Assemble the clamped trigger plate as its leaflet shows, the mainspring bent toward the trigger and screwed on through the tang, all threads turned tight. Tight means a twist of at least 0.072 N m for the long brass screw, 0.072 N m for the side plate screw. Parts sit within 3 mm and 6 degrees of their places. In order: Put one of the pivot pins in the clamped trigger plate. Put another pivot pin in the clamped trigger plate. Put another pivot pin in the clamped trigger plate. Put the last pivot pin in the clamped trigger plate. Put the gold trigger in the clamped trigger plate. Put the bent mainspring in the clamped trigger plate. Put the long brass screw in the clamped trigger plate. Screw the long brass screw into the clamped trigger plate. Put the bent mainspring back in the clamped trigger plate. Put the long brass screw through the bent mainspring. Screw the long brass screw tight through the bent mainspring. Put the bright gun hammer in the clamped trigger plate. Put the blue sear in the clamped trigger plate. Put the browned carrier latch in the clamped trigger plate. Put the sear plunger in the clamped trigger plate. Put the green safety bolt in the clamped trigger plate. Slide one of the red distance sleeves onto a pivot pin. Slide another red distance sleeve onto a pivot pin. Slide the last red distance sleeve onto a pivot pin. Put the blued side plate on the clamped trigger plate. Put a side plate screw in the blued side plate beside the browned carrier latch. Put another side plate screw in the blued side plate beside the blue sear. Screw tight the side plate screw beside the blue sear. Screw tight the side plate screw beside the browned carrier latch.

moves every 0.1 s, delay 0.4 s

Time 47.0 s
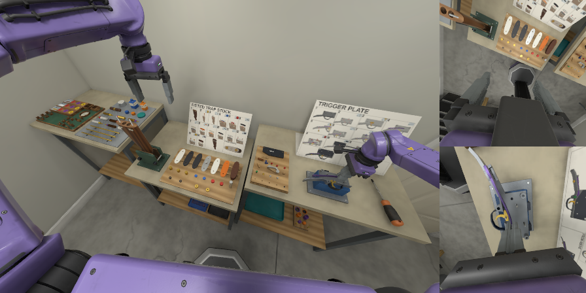C550 R629640328500600500528500596002e631561248 L446569364500600500599500490094e416516286

R500506499
R500506500
R500506500
R500504500
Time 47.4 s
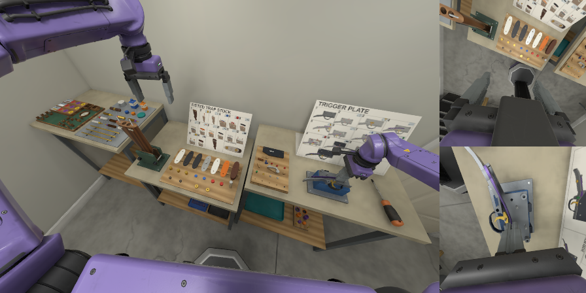C550 R629642328500600500528500596002e632561248 L446569364500600500599500490094e416516286

hold
hold
hold
R500501500500500499510
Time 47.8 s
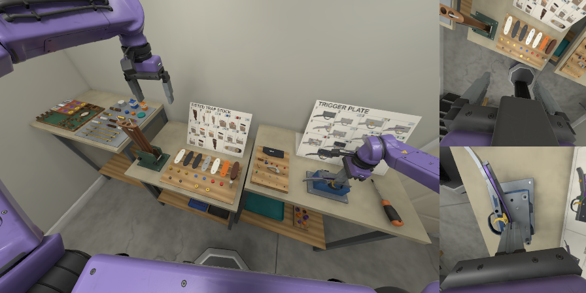C550 R629644328499600500528500596002e631562249 L446569364500600500599500490094e416516286

R500501500500500499506
hold
hold
R500495500
R500488500
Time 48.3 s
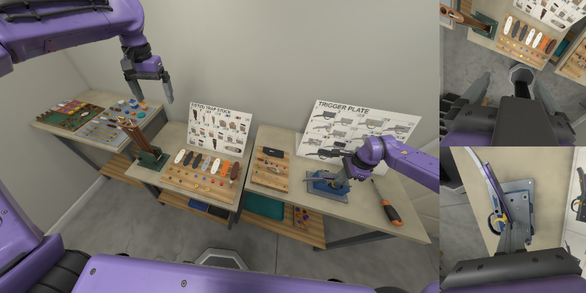C550 R629644328500600500528500596005e631562249 L446569364500600500599500490094e416516286

R494482501500499500500
R483480503500497500500
R467483507500494500500
R451488510500491500500
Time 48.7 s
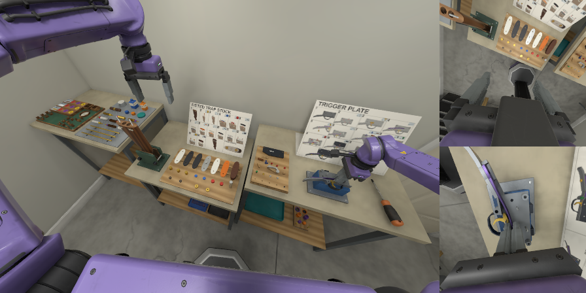C550 R629644328500600500528500596005e631561248 L446569364500600500599500490094e416516286

R440495513500489500512
R434501514500488500500
R431505514500488500500
R430508514500488501500
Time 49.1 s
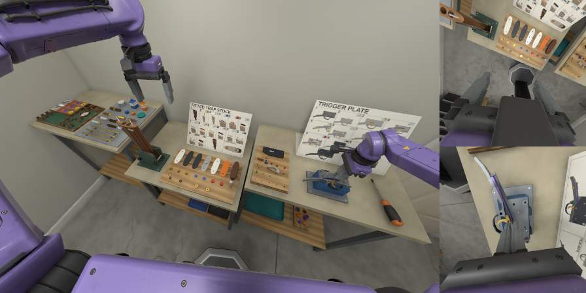C550 R619637330500600500522500598005e630559250 L446569364500600500599500490094e415516286

R430511514500488501500
R431513514500488501500
R432515514500488501500
R433518514500488501500
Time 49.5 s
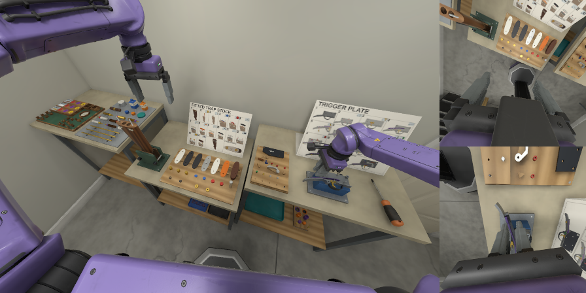C550 R596638335501600500508500600017e625553262 L446569364500600500599500490094e416516286

R438520513501489501500
R446521511501490501500
R458522509501493501500
R470522506500495500500
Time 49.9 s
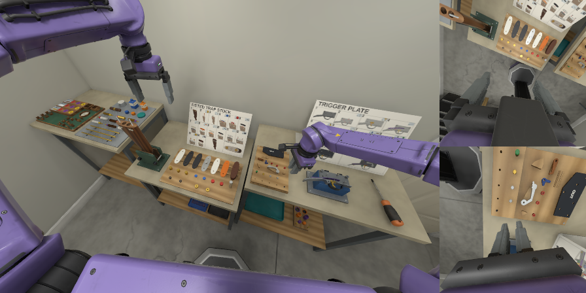C550 R575642340501600499495501600017e615552278 L446569364500600500599500490094e416516286

R482519504501497500500
hold
hold
R500501500500500501500
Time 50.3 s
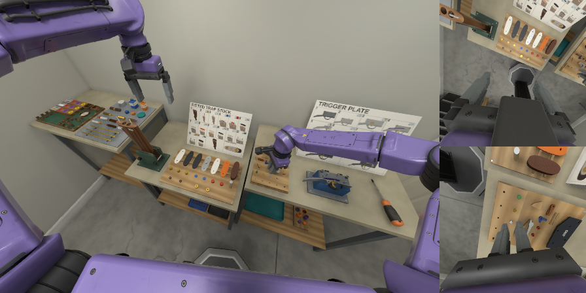C550 R557650343500600500484500599017e605556289 L446569364500600500599500490094e416516286

hold
R500500500
hold
R500503500
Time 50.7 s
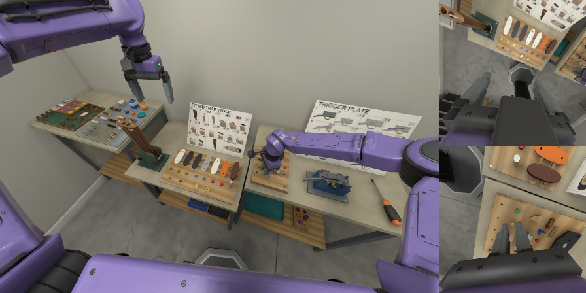C550 R554653344501600500482500598017e604557290 L446569364500600500599500490094e416516286

R500509500
R501514500
R501515500
R500511500
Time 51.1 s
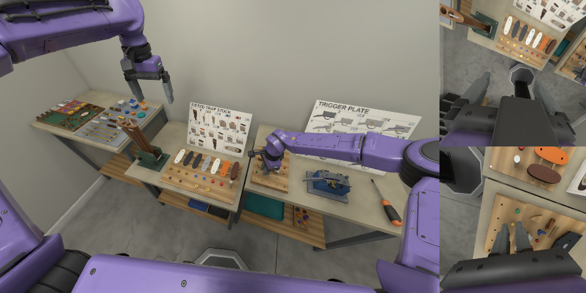C550 R554654344500600500482500598017e604557290 L446569364500600500599500490094e416516286

R500506500
hold
hold
R500500500500500500483
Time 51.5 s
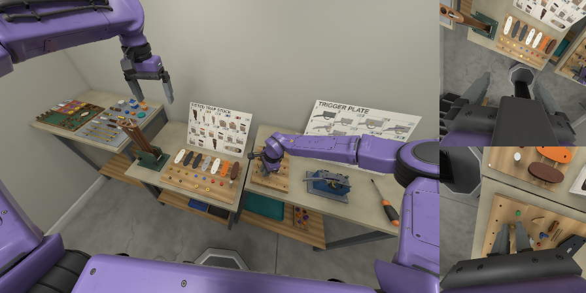C550 R554658344500600500482500598017e603560291 L446569364500600500599500490094e416516286

hold
hold
hold
hold
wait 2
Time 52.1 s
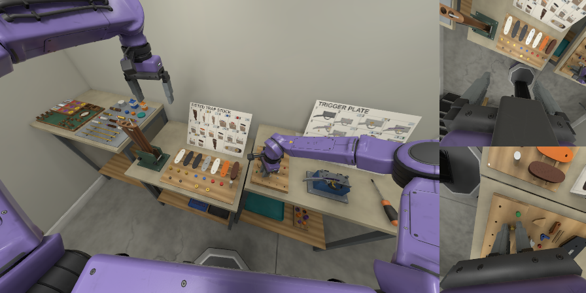C550 R554659344500600500482500598017e603560291 L446569364500600500599500490094e416516286

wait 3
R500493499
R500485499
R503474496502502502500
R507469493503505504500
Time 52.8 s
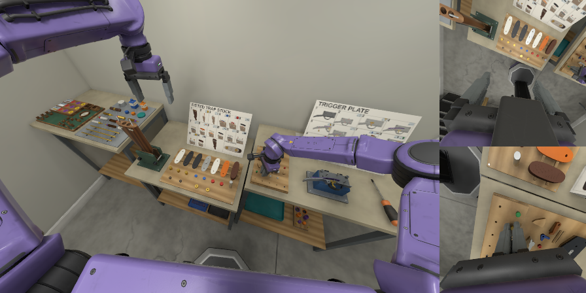C550 R554659344500600500482500598008e603560291 L446569364500600500599500490094e416516286

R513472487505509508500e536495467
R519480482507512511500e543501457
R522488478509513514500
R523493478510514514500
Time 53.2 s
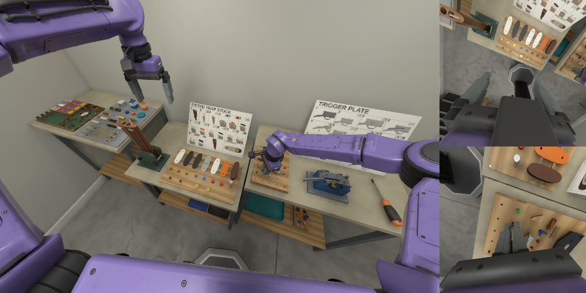C550 R556650343497600503485497599009e607556288 L446569364500600500599500490094e416516286

R521496479510514514500
R520497481511515513500
R519497482511514513500
R520497483511514512500
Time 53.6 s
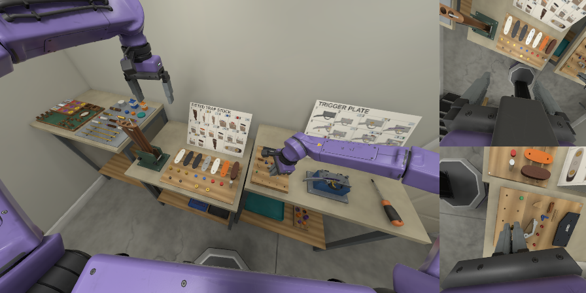C550 R563646336483597516503485599008e621558271 L446568364500600500599500490094e415516286

R519496484511513512500
R519497485511513512500
R519497486512514512500
R519498487512514511500
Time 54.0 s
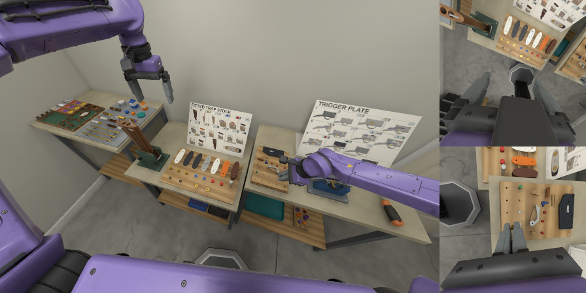C550 R570644329472590532523474594008e632566250 L446569364500600500599500490094e416516286

R519498487513514511500
R520498487514515512500
R521499488516516512500
R523499489518517513500
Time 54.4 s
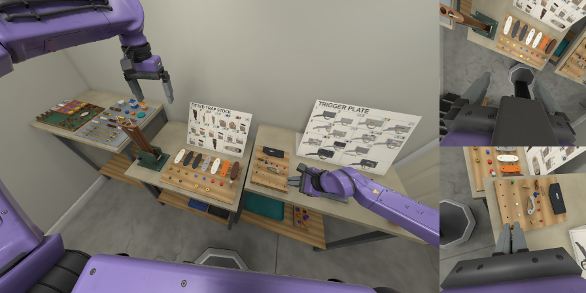C550 R576644325467582548540466585008e633577228 L446569364500600500599500490094e416516286

R524499490521518513500e469523443
R526500490523520513500
R527500492525521513500
R528501494526522513500
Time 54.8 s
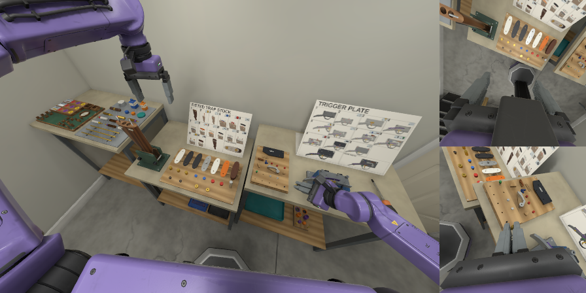C550 R584643320468563571562458566008e627587206 L446568364500600500599500490094e416516286

R527502498528521511500
R526503501528520509500
R522503502526518508500
R519503502523516506500e486527504
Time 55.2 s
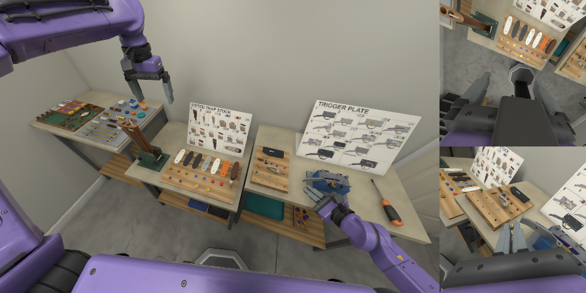C550 R594643318481534592582454534008e615595190 L446569364500600500599500490094e416516286

R512502501515511504500e493517505
hold
hold
hold
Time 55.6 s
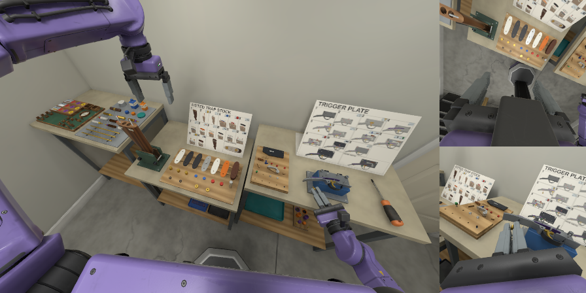C550 R601645318500504600590457502008e607605187 L446569364500600500599500490094e416516286

hold
R501499510e504505508
R501500519e508508516
R501500522e509509519
R500500518e507507516
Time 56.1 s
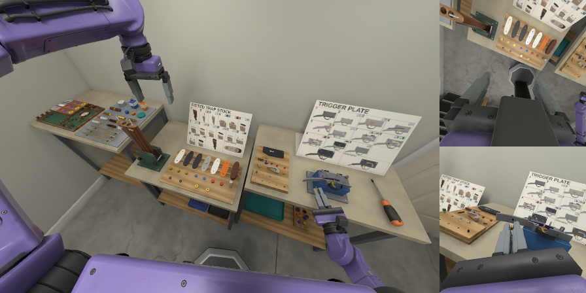C550 R602645318503500600591458498008e607607188 L446569364500600500599500490094e416516286

R500500513e506504512
R500500509e506502509
R500500507e504502507
R500500506e502503506
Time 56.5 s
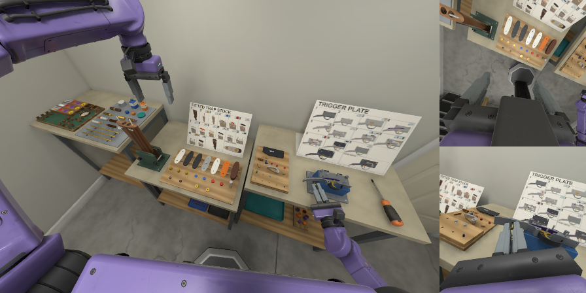C550 R602645324503500600590457497008e609610193 L446569364500600500599500490094e416516286

R500500504
hold
hold
hold
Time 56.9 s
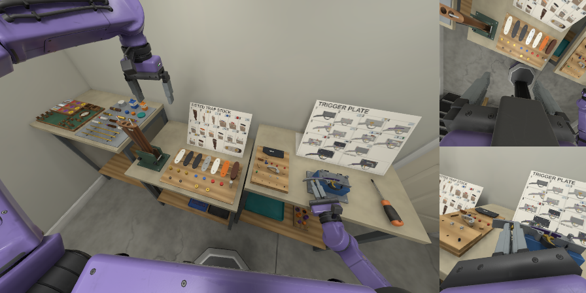C550 R602645328503500600590457498008e611611196 L446569364500600500599500490094e416516286

hold
hold
hold
hold
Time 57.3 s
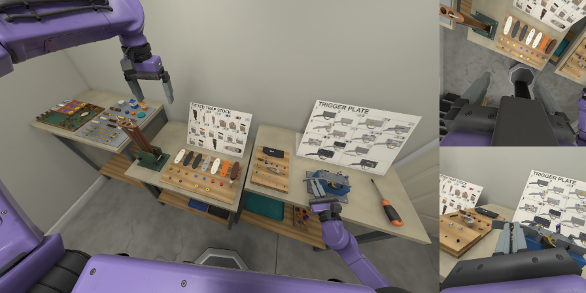C550 R602645328503500600590457498008e611611197 L446569364500600500599500490094e416516286

R500500500
hold
hold
hold
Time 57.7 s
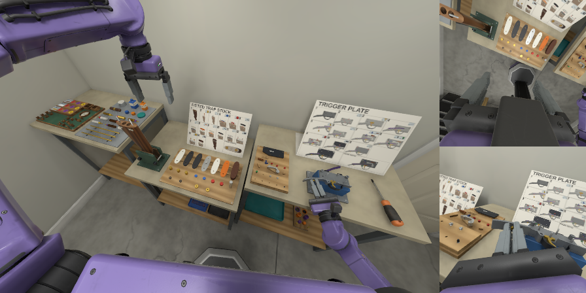C550 R602645328503500600590458498008e611611197 L446569364500600500599500490094e416516286

hold
hold
hold
hold
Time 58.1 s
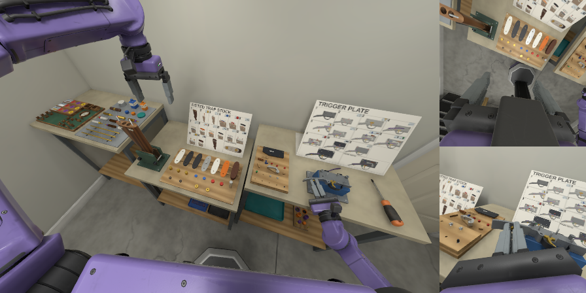C550 R602645328503500600590458498008e611611197 L446569364500600500599500490094e416516286

hold
R500500500501500522500
R500500500501500543500
R500500500501500559500
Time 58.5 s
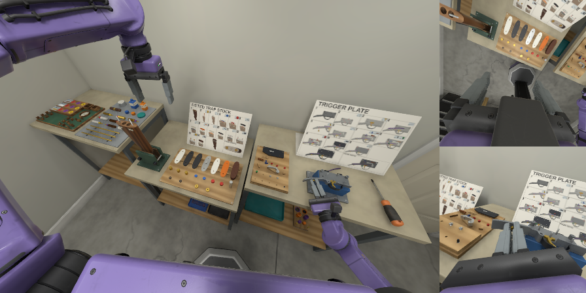C550 R602645328503500600590458498008e611611197 L446569364500600500599500490094e416516286

R500500500501500562500
R500500500502500564500
R500500500502500564500
R500500500502500564500
